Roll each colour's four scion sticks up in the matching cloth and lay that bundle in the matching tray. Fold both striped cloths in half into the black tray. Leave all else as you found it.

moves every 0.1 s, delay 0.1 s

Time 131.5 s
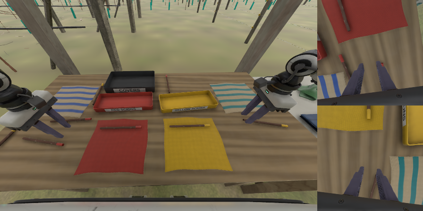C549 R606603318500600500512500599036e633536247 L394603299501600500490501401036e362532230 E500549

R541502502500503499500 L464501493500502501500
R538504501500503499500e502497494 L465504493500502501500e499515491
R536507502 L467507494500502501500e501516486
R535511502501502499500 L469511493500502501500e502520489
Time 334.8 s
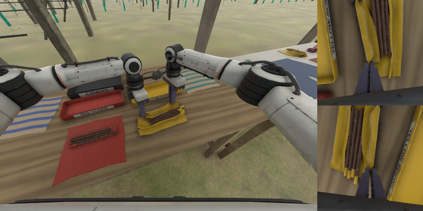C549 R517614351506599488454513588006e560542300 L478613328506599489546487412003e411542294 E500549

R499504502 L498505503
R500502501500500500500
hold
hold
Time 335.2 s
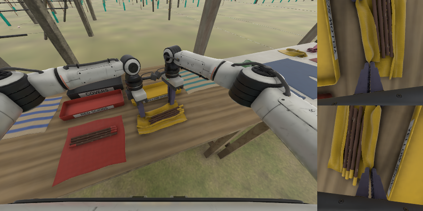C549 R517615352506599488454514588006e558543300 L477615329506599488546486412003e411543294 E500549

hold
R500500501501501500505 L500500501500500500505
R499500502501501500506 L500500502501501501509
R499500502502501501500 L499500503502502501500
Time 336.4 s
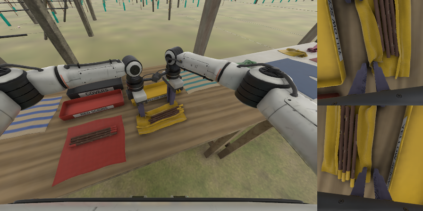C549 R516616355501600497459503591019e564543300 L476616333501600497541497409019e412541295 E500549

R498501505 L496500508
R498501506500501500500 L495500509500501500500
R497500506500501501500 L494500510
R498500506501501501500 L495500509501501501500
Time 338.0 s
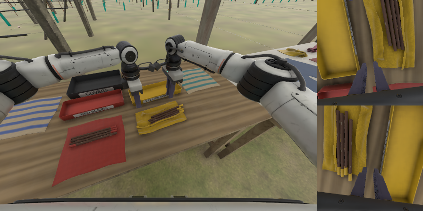C549 R515605357500600500464500593019e564538300 L472605338500600500536500407019e411536295 E500549

R506496484500501500500 L507496484500501500500e497495499
R507497479 L509497480500501500500e497497499
R508498475499501500503 L510498477500501500503e498499500
R510499473499502500500 L511499475500501500500e499500500
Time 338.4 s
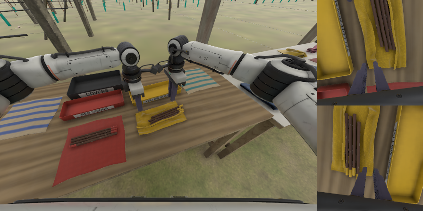C549 R517605349500600501465499594019e575538299 L475605332500600500535500406019e410535294 E500549

R510499474 L511499475e500500500
R506500483 L507499484499501500500e500499500
hold
L500501499
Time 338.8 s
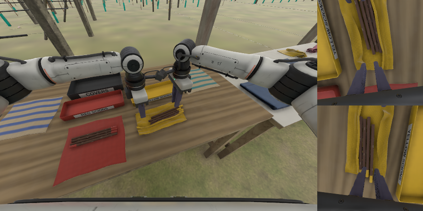C549 R521605341500600500466500594022e582539297 L479604323500600500534500406022e410536294 E500549

hold
hold
R500499500
hold
hold
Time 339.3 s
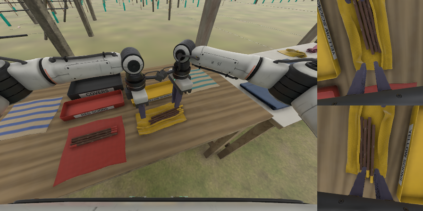C549 R521605341500600500466500594022e582538297 L479605323500600500534500406022e410536294 E500549

hold
R504503486 L506503490
R508506473500500500503 L512506479500500500503
R509509472 L513508477
R507510477 L510509481
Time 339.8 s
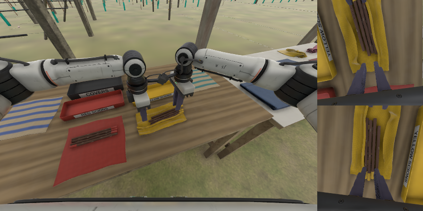C549 R523607332500600501466500594022e588540294 L483607316500600500534500406022e411537295 E500549

R504512484 L506512486
R503513489 L504513490
R503513493 L502513494
R502513496 L501513497
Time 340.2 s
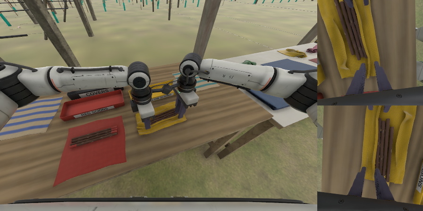C549 R525612327500600500466500594025e592543293 L485612312500600500534500406025e412540295 E500549

R500511498 L501512498
R500509500 L501509500
R500508500 L500507500
R500506500 L499506500
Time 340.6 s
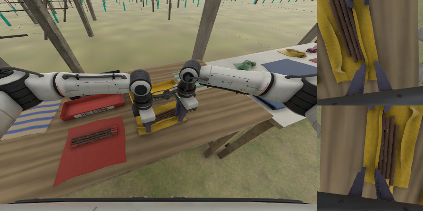C549 R525616326500600500466500594025e592544292 L485616311500600500534500406025e412542295 E500549

R500507500
L500501501
hold
R500499500500500500497 L501500500500500500497
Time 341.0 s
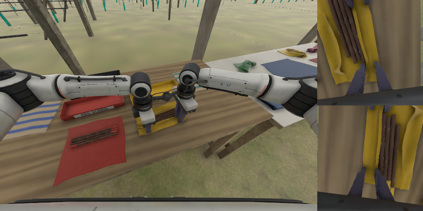C549 R525618326500600500466500594025e592545292 L485617311500600500534500406025e412543295 E500549

R500500500 L500500500500500500496
L500500500500500500508
R500501500500500500508
hold
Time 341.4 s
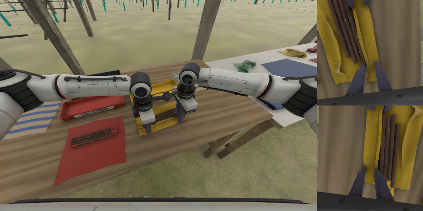C549 R525618326500600500466500594022e592545292 L485618311500600500534500406023e412543295 E500549

R500500500
R500500500500500500497 L500500500500500500497
hold
hold
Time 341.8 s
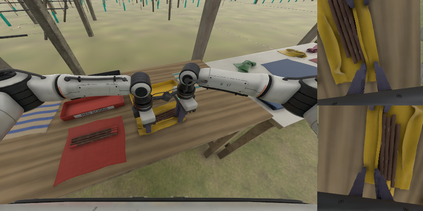C549 R525618326500600500466500594022e592545292 L485618311500600500534500406023e412543295 E500549

hold
hold
hold
R500500500500500500496 L500500500500500500496
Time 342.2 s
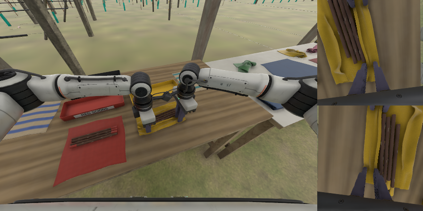C549 R525618326500600500466500594015e592545292 L485618311500600500534500406015e412543295 E500549

R500500499
L500500499
hold
hold
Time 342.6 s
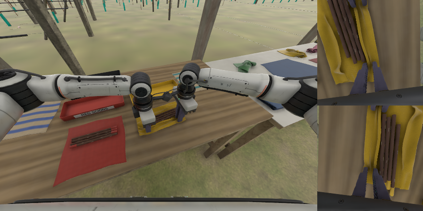C549 R525618326500600500466500594015e592545292 L485617311500600500534500406015e412543295 E500549

R500500500500500500495 L500501500500500500496
Le501496501
R501500499e502497500
Re501497500
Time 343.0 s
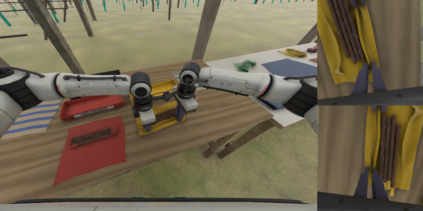C549 R525616326500600500466500594010e592543292 L485617311500600500534500406011e412541295 E500549

R500500500 L500499499
hold
hold
R500501500500500500497 L500500500500500500497
hold
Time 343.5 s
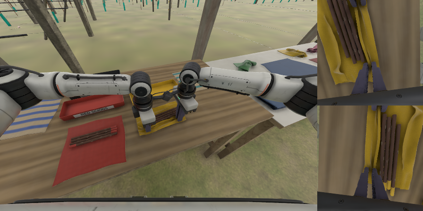C549 R525617326500600500466500594010e592544292 L485617311500600500534500406011e412541295 E500549

R500500499500500500506
hold
hold
hold
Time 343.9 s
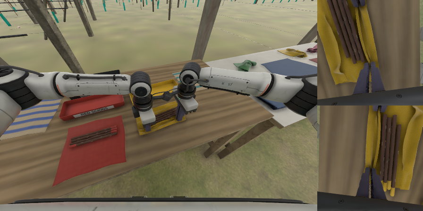C549 R525617325500600500466500594006e593544292 L485617311500600500534500406006e412541295 E500549

R500501500500500500497 L500500500500500500497
R500501500500500500497 L500500499
L500500499500500500504
hold
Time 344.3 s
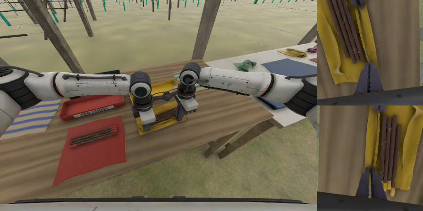C549 R525617325500600500466500594006e593544292 L485617310500600500534500406003e412541295 E500549

hold
R501500500500500500505 L500500500500500500497
hold
hold
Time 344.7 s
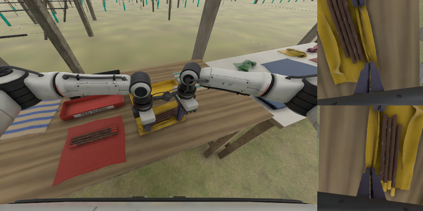C549 R525617325500600500466500594004e593544292 L485617310500600500534500406004e412541295 E500549

L500500500500500500509
hold
hold
hold
hold
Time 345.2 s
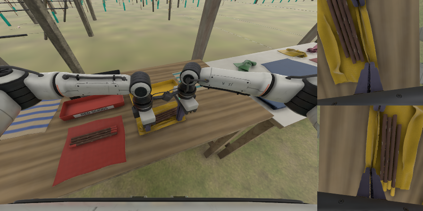C549 R525617325500600500466500594004e593544292 L486617310500600500534500406004e412541295 E500549

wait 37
R500501500500500500495 L500500500500500500495
hold
hold
R500500500
hold
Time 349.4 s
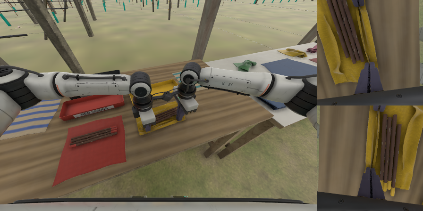C549 R525617325500600500466500594002e593544292 L486617310500600500534500406003e412541295 E500549

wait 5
R500494499501500500500 L501494499502500501500
R501489497502500501500 L501489497503500501500
R502489496503500501500 L502489496503500501500
R502492495503500501500 L502492495503500501500
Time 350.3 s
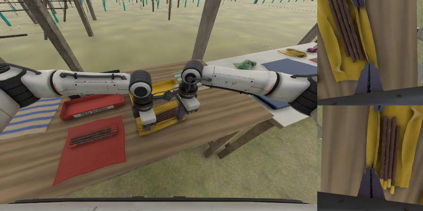C549 R526613324499600503466497594002e595542291 L486613309499600503534504406003e413539295 E500549

R502496494504500501500 L502495494503500501500
R503499492504500502500 L503498492504500502500
R504500490504500502500 L504500490504500502500
R504500490504500502500 L504501489504500501500
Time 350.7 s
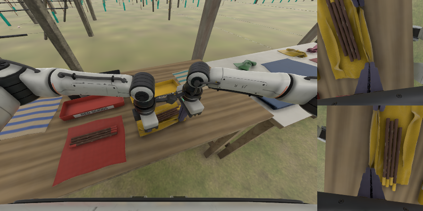C549 R527612321496599509467490594002e600542288 L487612306497600509534510406003e415538296 E500549

R503501491504500501500 L503501490504500501500
R502501491503500501500 L503501491503500501500
R502503492 L503503492502500501500
R502505493501500500500 L503505493502500501500
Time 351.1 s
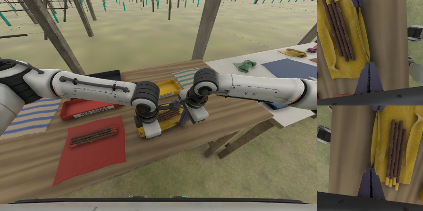C549 R528613317495599514467485593002e604543286 L489613302495599514534515407003e417538297 E500549

R503506494502500500500 L502507493502500501500
R502507494502500501500 L502507494
L502504496
hold
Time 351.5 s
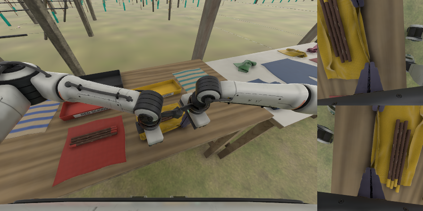C549 R529615315494598516467483593002e605544284 L490615299494599516534517407003e419539297 E500549

R500500500
hold
R500500500500500500510 L500500501500500500510
R501500500499500500506 L500500500500500500505
R501500499498500499510 L500501499499500500509
